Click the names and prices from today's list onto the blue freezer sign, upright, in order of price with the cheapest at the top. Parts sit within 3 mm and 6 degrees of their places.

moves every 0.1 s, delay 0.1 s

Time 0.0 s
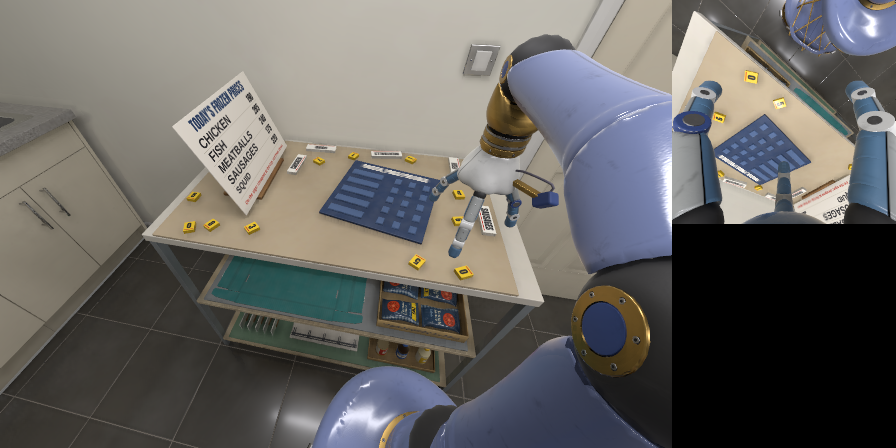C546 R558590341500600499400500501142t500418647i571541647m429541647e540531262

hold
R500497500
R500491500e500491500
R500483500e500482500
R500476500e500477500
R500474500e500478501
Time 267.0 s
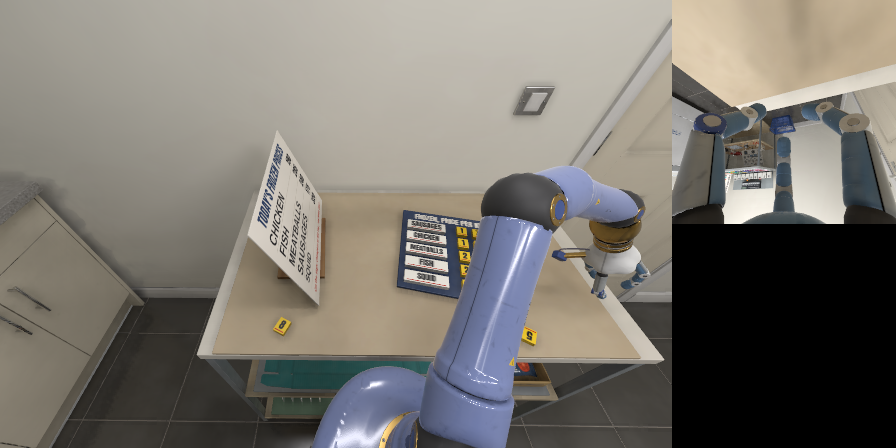C546 R662645341546588488570472566047t500468647i527516646m473515647e561562321

B500483500
B500489500
hold
hold
hold
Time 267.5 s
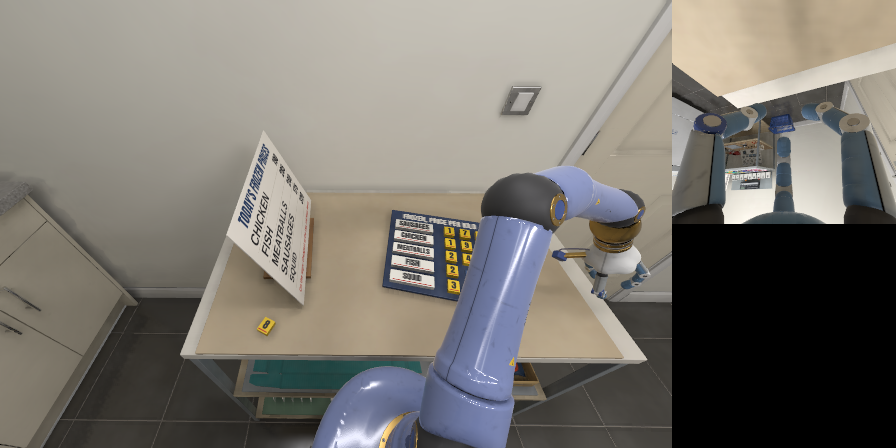C546 R662645341546588488570473566047t500468647i527516646m473515647e561562321

hold
hold
hold
hold
Re503497496
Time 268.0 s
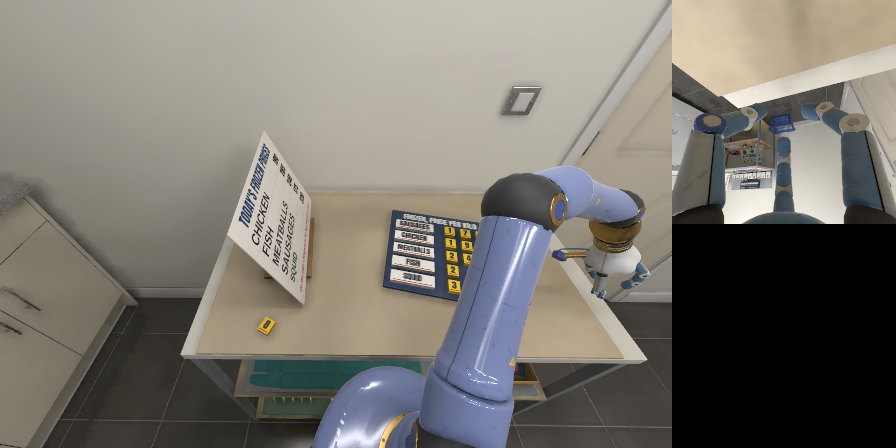C546 R662645341546588488570472566047t500468647i527516646m473515647e561562321

Re505494493
R496499497e502491491
R484498491501501501500
R469497484502502501500
R457495477502502502500
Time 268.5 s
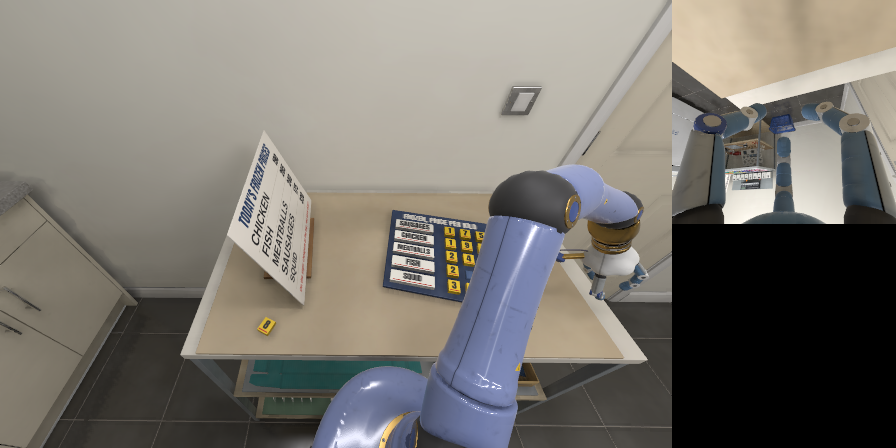C546 R659644339546588488570472565047t500468647i527516646m473515647e560558317

R450495472503503503500
R448495469503504504500
R448495469503504504500
R449495469503504504500
R449495468503504504500
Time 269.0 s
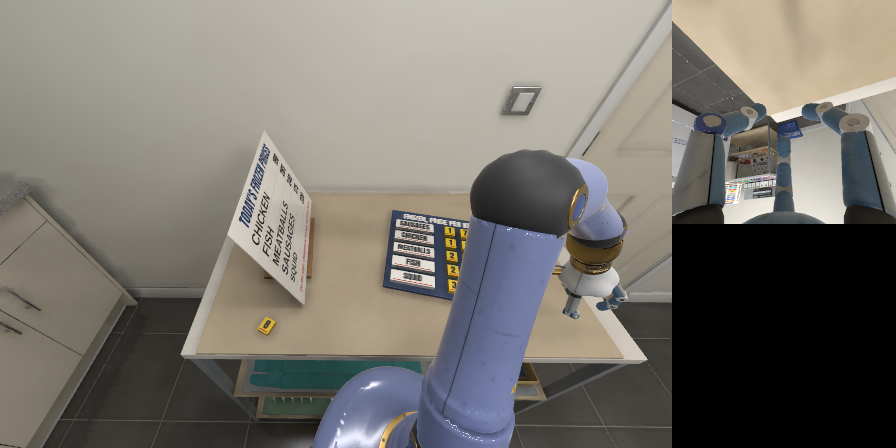C546 R634642325542590492574471560047t500468647i527516646m473515647e544543302

R448494468503505505500
R450494474503505505500e496480431
R457496488503505505500e523486426
R463497501502504504500e543496433
R466494516503505503500e529501463
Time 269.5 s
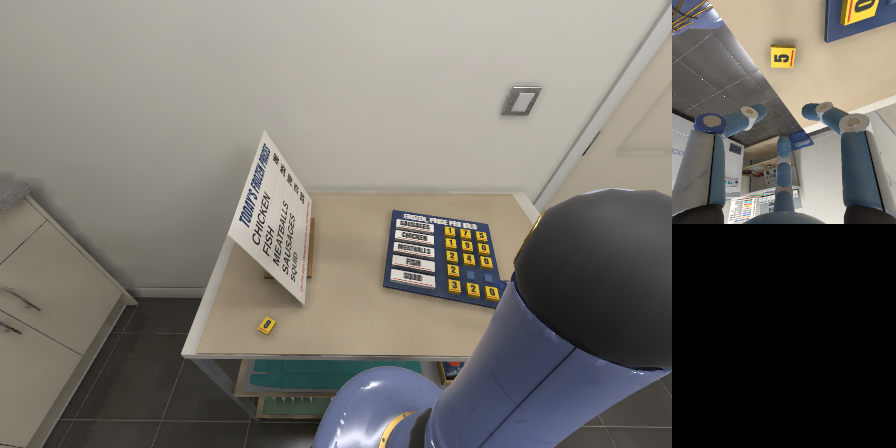C546 R608639313535594496580472553047t500468647i527516646m473515647e540531270

R464495532504505503500
R459497541504505504500
R454498542505504504500
R451499537506504505500
R448500533506505505500
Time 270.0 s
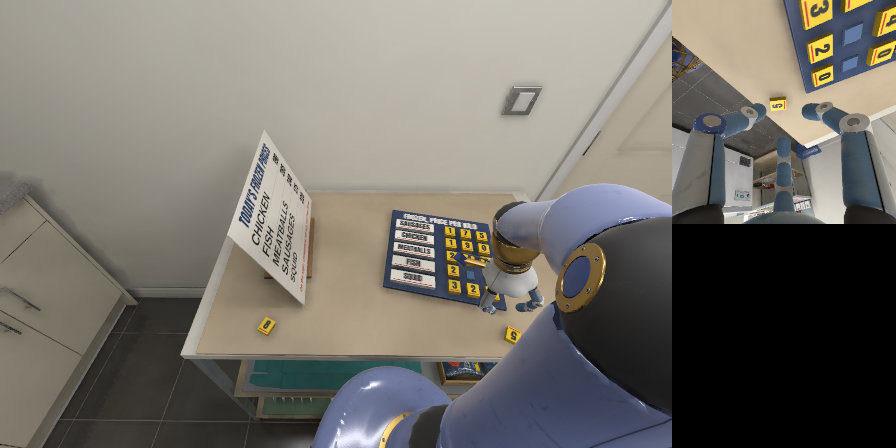C546 R587638328530595500585473544047t500468647i527516646m473515647e540531268

R445501529506505504500
R443500524507505504500
R441500518507505504500
R440501514506504504500
R439501510506504504500
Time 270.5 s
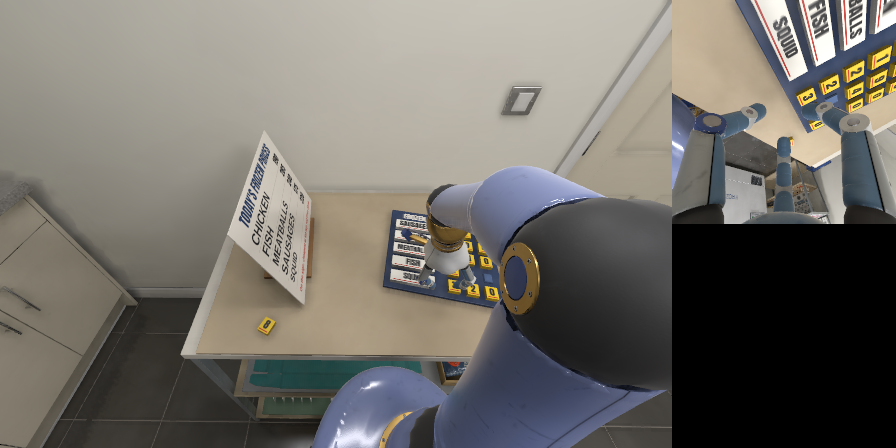C546 R558638342525597507591474533047t500468647i527516646m473515647e534532271

R438501505507505504500
R438502500507505504500
R438502496506504504500
R439502491506504504500
R440502486506505503500
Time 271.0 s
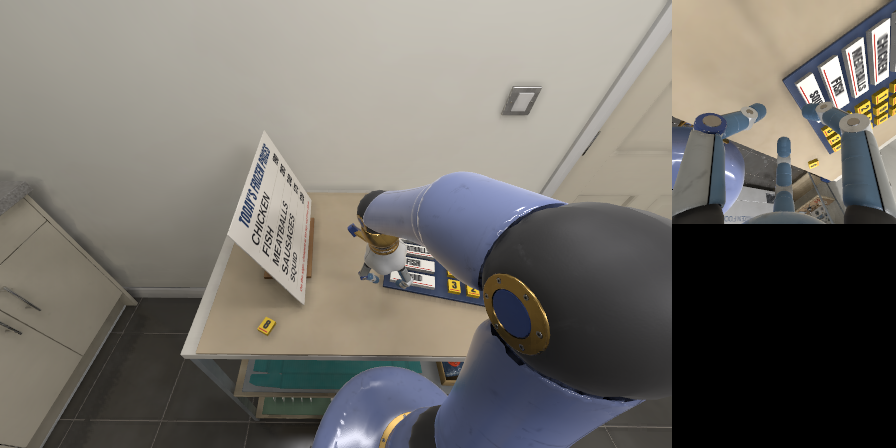C546 R526639344521596516594475523047t500468647i527516646m473515647e531532270

R441503481505505503500
R442504477505504503500e484501494
R445505472505504503500
R447505467505504503500
R451509464505504502500
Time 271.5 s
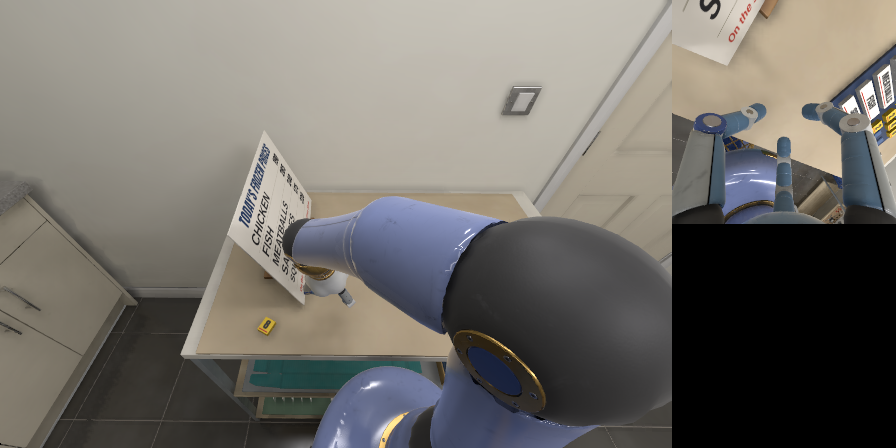C546 R496641334519595525596477513047t500468647i527516646m473515647e524532267

R453513464504503502500
R452516476504503502500e460510487
R449518497504503502500
R451519512503503501500
R460520518502502501500
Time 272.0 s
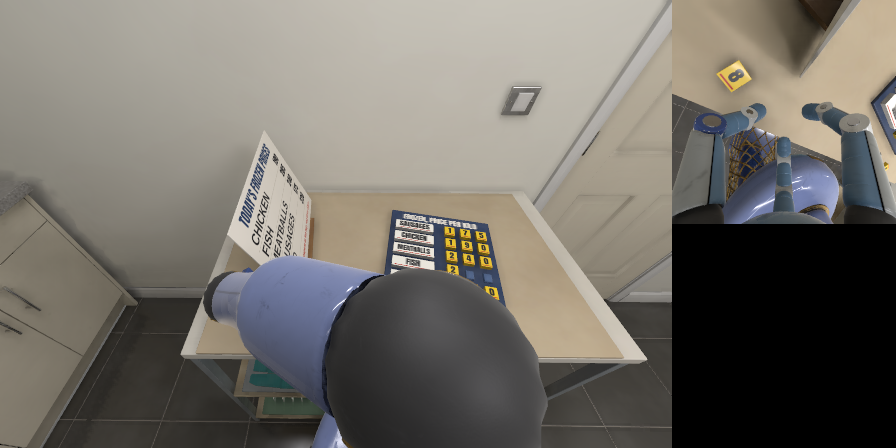C546 R470648322519593532598478504047t500468647i527516646m473515647e505537262

R472518515502501502500
R485514509
R494508504
R499504502
hold
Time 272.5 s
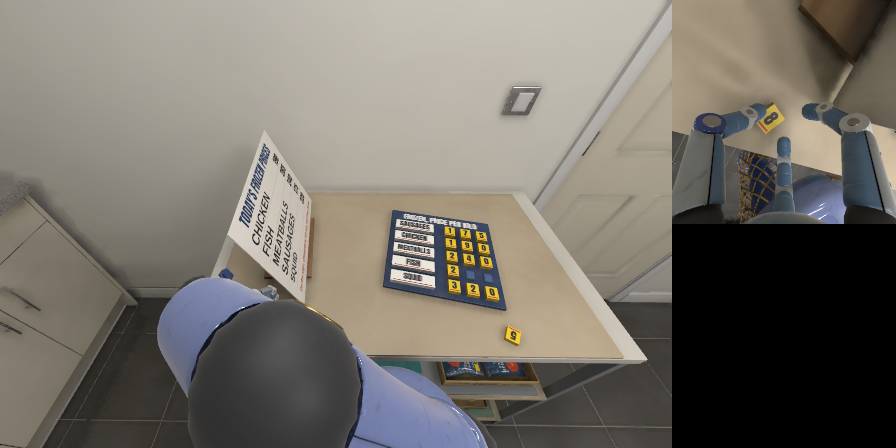C546 R458656327519592534598479501047t500468647i527516646m473515647e489545263

hold
hold
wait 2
R501501500
hold
hold
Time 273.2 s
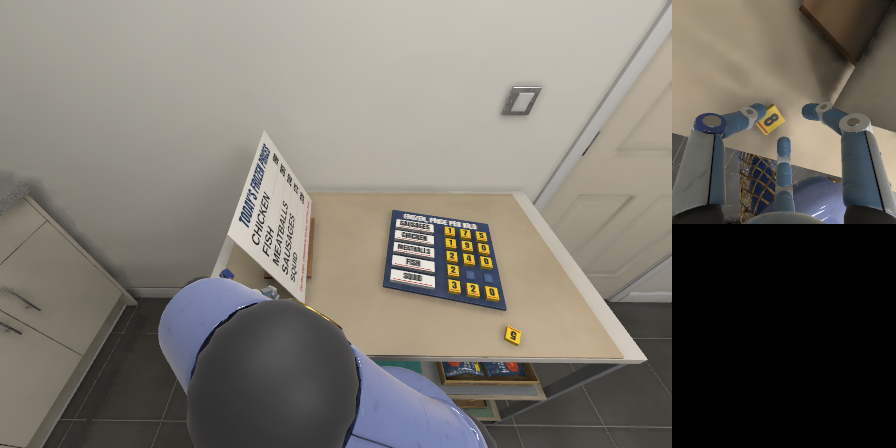C546 R458657328519592534598480501047t500468647i527516646m473515647e489545263

hold
R500506500
R500512499
R500514499
R500511500t500503500i498499500m502499500
R500507500t500503499i497498499m503498499
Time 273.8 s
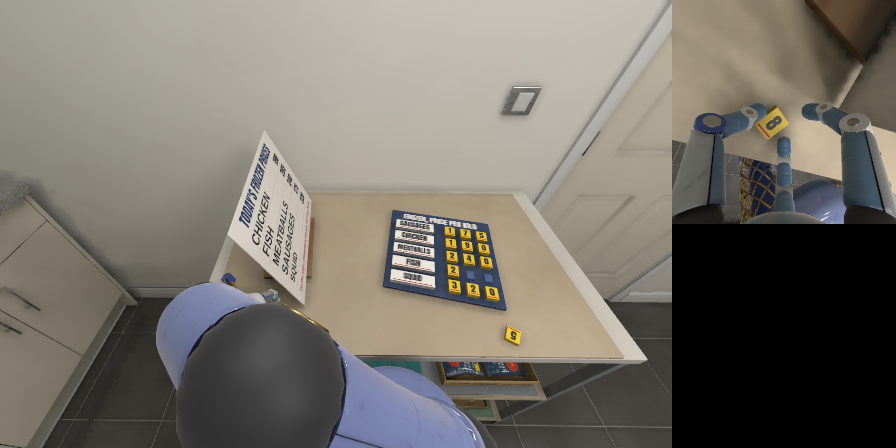C546 R458661327519592534598479501047t500468647i527516646m473515647e487547263

R500504500t500507498i492495498m508496498
R500502500t500501500i499500500m501500500
Rt500503499i497498499m504498499
Rt500498501i503501501m497502501
Rt500503501i497498501m503498501
Rt500509501i493496501m507496501
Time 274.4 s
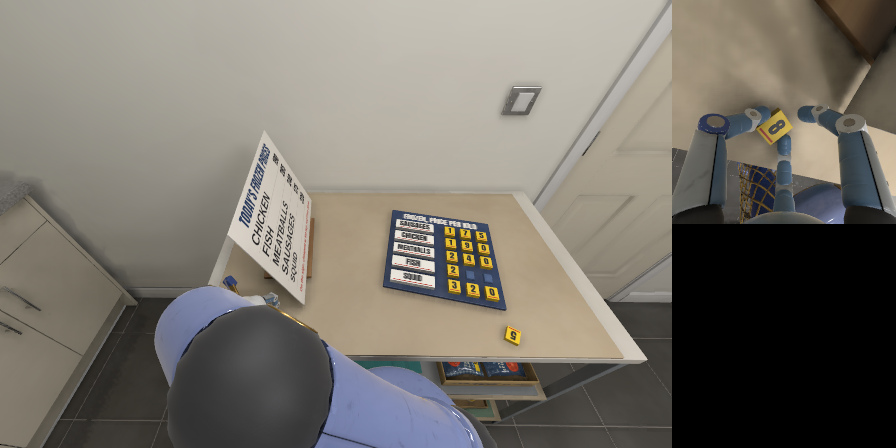C546 R458663328519592534598480501037t500474646i523513646m477513646e485548263

Rt500502499i497499499m503498499
Rt500504497i495497497m507495496
Rt500506496i493496496m509492494
Rt500504498i497498498m505494497
Rt500502500i502501501m500496500
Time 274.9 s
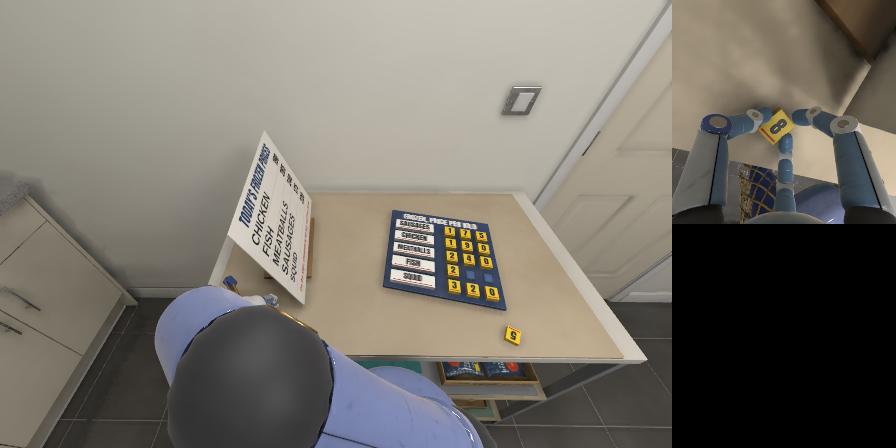C546 R458663328519592534598480501027t500476646i515509643m482513645e485548263

Rm499496500
hold
hold
R500492500t500504499i499500500m504495498
R501483499
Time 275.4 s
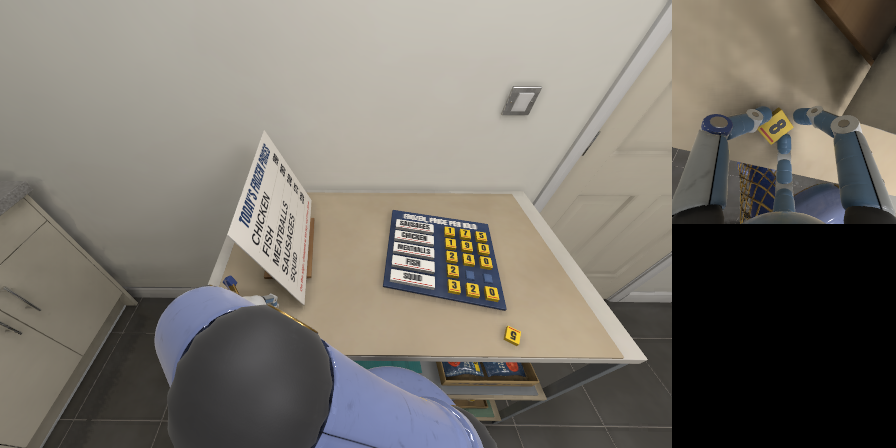C546 R458663327519592534598480501031t500475646i518510645m479512646e485548263

R504474496
R509467491499499501500
R520463482497498501500i499499500m505495498
R531462475496498501500t500505498i498499499m506495497
R535461477496498501500t500506498i497498499m507494497
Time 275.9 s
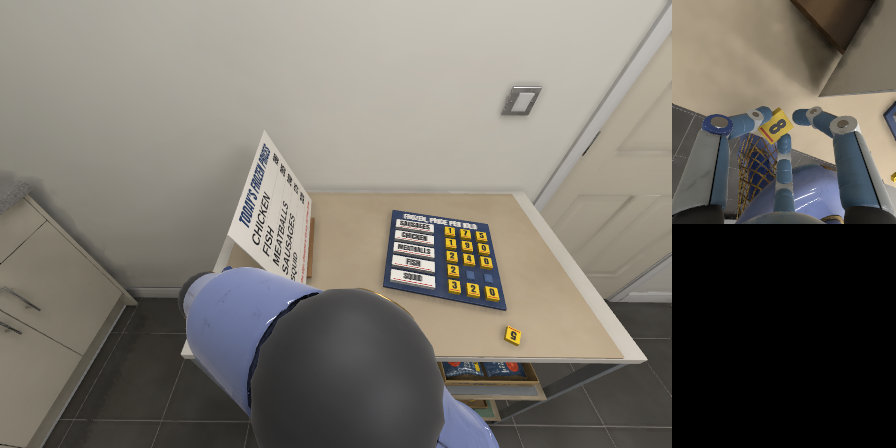C546 R463647322516593532598482504029t500476646i517510645m480512646e499539261

R535462488496498501500t500507498i497498499m507493497
R535469511495498501500t500508497i497498498m507492496
R537478532495498501500t500508497i496498498m508491496
R542487540495498501500
R548493538495498501500m508490496
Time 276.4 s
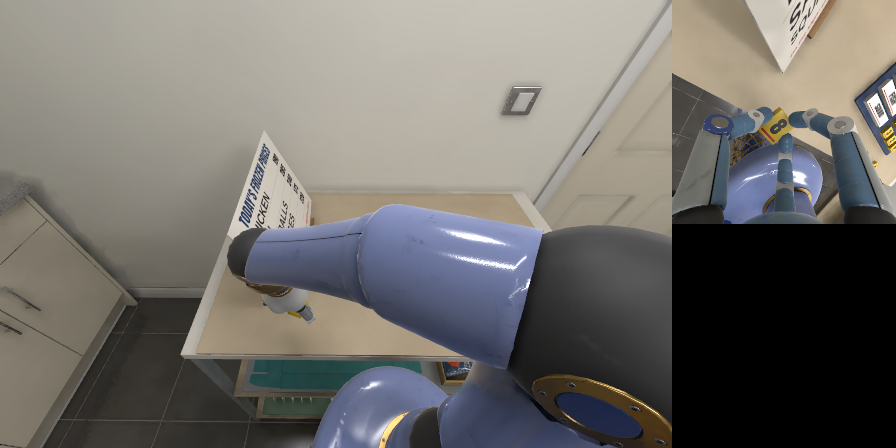C546 R482631325511596525599486510024t500477646i512507642m481513646e530531265

R552496534495497501500i500499500m507490496
R554498530495497501500
R556499526495497501500e518501503
R558500521495497501500
R560501516495497501500
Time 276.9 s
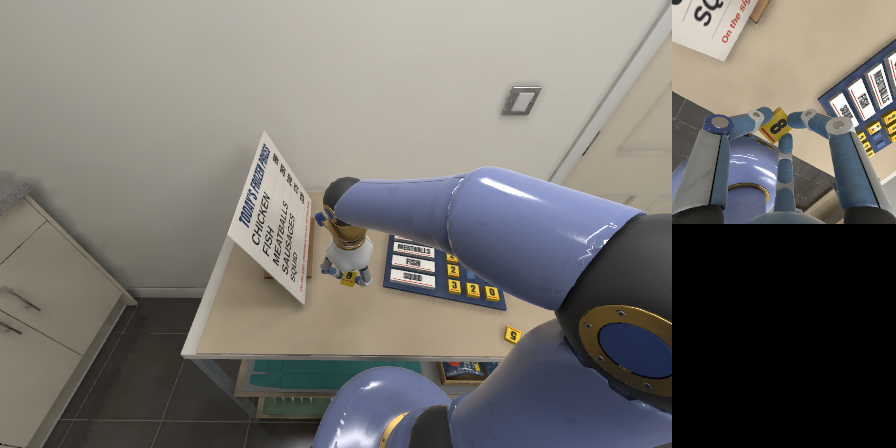C546 R509630341506599516598492517024t500476646i511506642m481513646e541531268

R561502511495498501500e515501500
R561504505496498501500e519502500
R561505500496497501500m506489496e522503499
R560507494496497501500e526505498
R558510491496498500500e528507498
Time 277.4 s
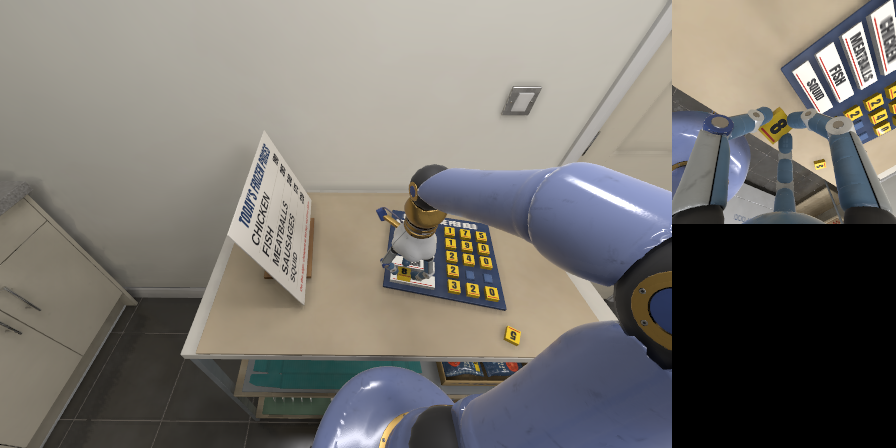C546 R541632344501600507597497522024t500476646i511506642m481513646e551533268

R556512498496498500500e531509505
R551512508496498500500e535513515
R539510516496499499500
R528506519
R524505519503499498500
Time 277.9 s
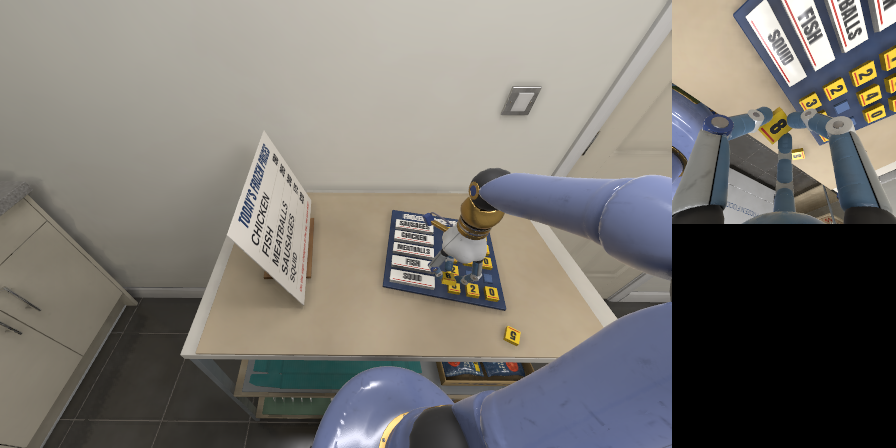C546 R566637346499600500597501525024t500476646i511506642m481513646e569539272

R527505519507499497500
R533503521512499496500
R539502525515499496500
R539510524517499495500
R535521522518499495500
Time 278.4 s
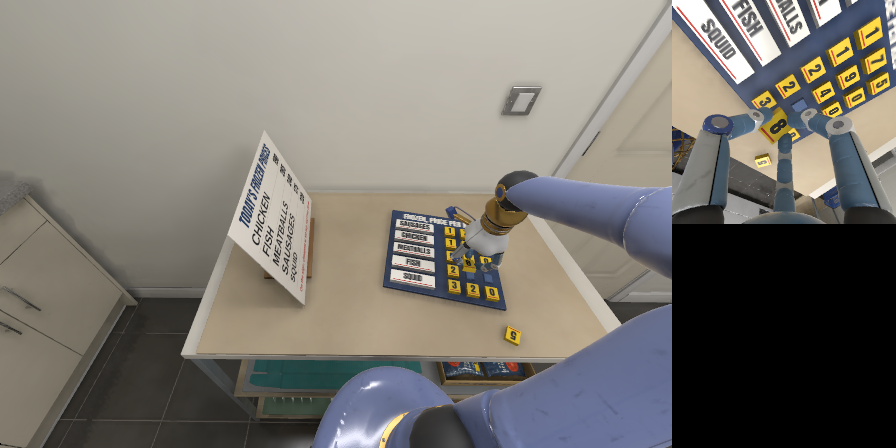C546 R584640358503599517596492527024t500476646i511506642m481513646e578543274

R523529515516498495500m506488496
R511531507512499496500
R502523503508499498500
R499514501
R499507500502500499500
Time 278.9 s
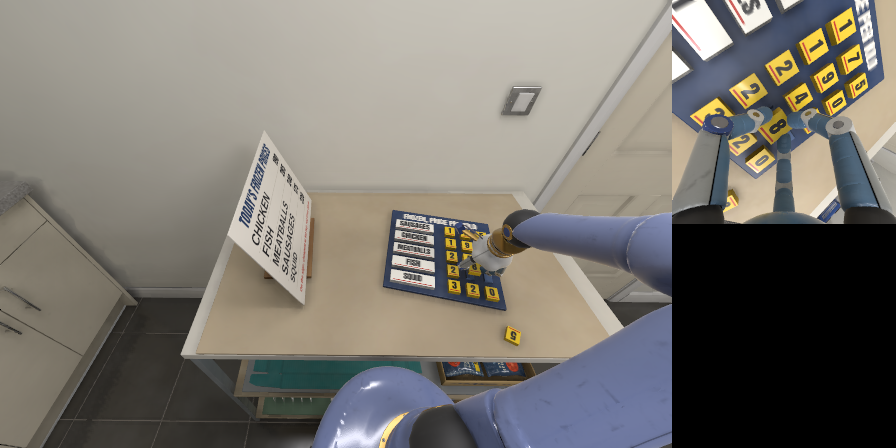C546 R592653363508593537595482526024t500476646i511506642m480512646e583547275

Rt500506498i503502501m504493497
R499500501501500500500t500503499i506504503m502496499
Rt500504499
R500500500
Rm504495498
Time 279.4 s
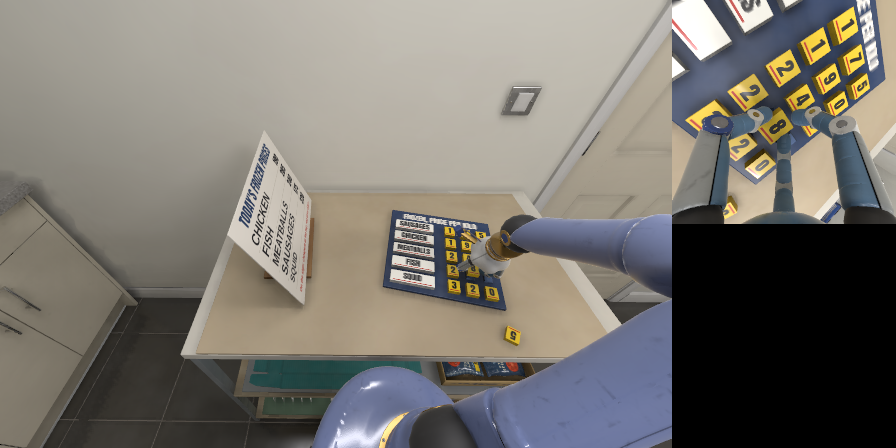C546 R592654363508592538595481526029t500476646i516509645m479512647e583547276

hold
hold
R500503499500500499500
R500507499500499498500
R500508499
R500507500
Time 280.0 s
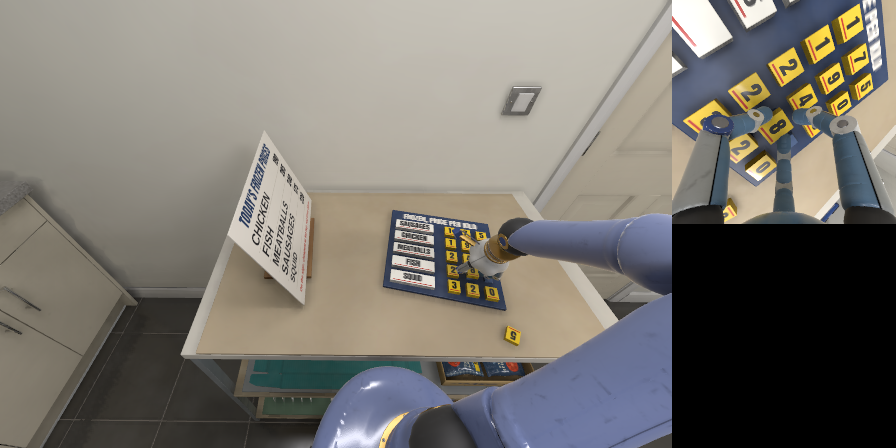C546 R592656363509592538594479527030t500476647i517510645m479512647e582547277

R500506500
R500505500
R500505500
R500504500
R500503500
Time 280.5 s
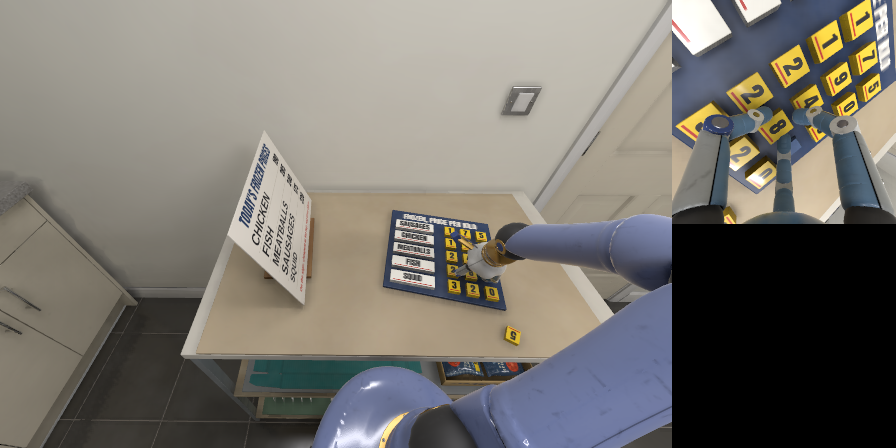C546 R592659363510592538594479527030t500476646i517510645m479512647e582547279

R500504500i499500500m505495498
Rt500504498i498499499m506493497
Ri497498498m507492496
Rt500504498i496498498m508491495
Rt500506498i496498498m509490495
R501502500i496498498m510490495
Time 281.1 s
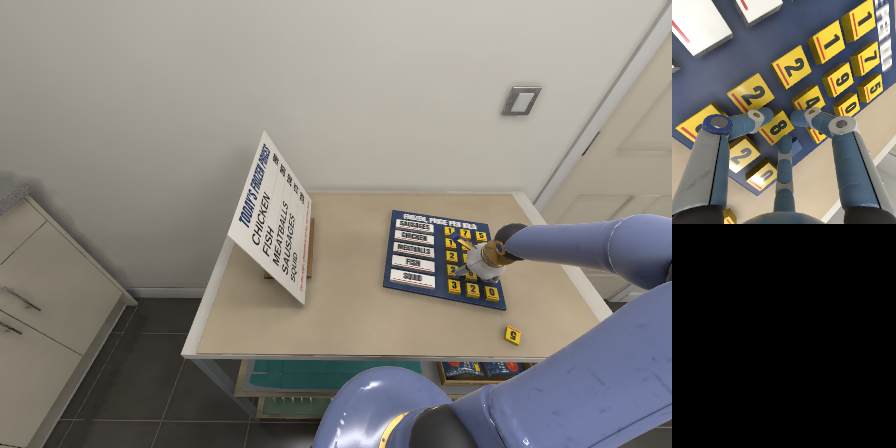C546 R592660363509592538594479527027t500477645i515508643m480513646e583547280

R501501500
R501499500t500505499i499499500m507493497
Rt500502500i501500501m502497499
Rt500500499i502501501m500501500
R501500499t500499499i502502500m499501500
